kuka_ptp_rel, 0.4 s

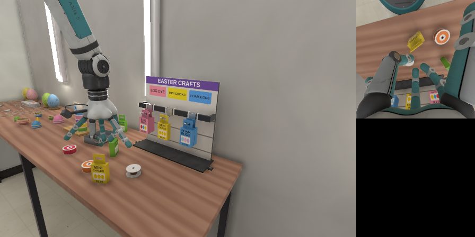R joints -15 20 133 1 24 -17, 437 102 162, 4 2 -100, 85 52 4, 23, tips 0 -19 146, 113 -36 129, 11 16 146, -12 16 147, -111 -36 131. Torso joints 823. Base. Camera 176 -453 422, 73 61 -29, 65 -76 4

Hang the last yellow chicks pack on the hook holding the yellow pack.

PTP_REL {A1 -1.16, A2 1.41, A3 2.34, A4 0.26, A5 -3.37, A6 -1.18}
GRIP(23.5)
